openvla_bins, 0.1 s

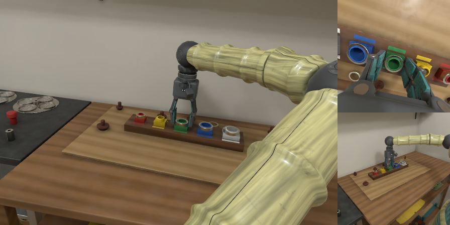R 50 22 880, -8 91 41, -97 -16 17, 53. Base. Camera 461, 7 -90 -42

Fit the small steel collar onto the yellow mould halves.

131 122 127 128 128 128 121 128 128 128
